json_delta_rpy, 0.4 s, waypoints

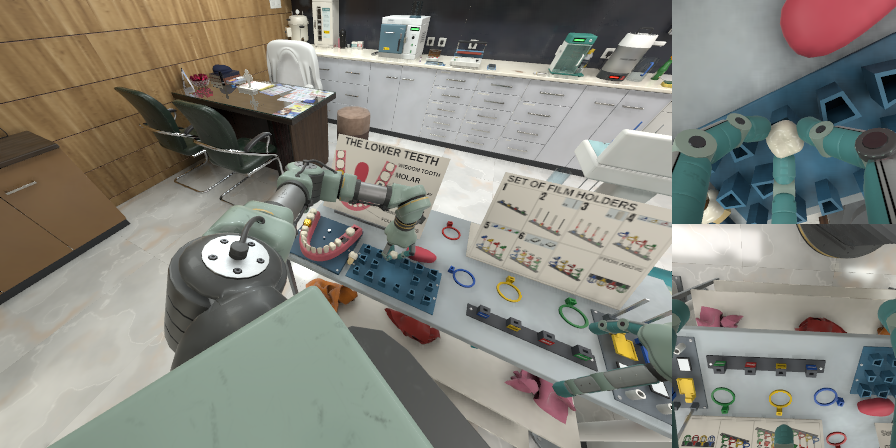R 436 -120 256, 0 0 -100, 0 100 0, 142, tips 0 -82 147, 71 41 147, -71 41 147. L 491 321 34, 1 3 -100, 50 -87 -2, 23, tips 0 19 146, 17 -10 147, -17 -9 146. Base. Head 54 46. Camera 73 67 647, 40 57 -72, 81 -58 0

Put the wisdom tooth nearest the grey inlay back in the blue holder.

{"right": {"position": {"x": 0.3, "y": 0.0, "z": -0.1}}, "left": {"position": {"x": -0.8, "y": -0.3, "z": -1.7}, "grip": 0.20, "thumb": {"thumb_x": 0.0, "thumb_y": 3.1, "thumb_z": 0.0}, "index": {"index_x": 3.1, "index_y": -1.8, "index_z": 0.2}, "middle": {"middle_x": -3.0, "middle_y": -1.9, "middle_z": -0.1}}, "base": {"forward": 0.1, "left": -0.1, "turn_left": 0.0}}
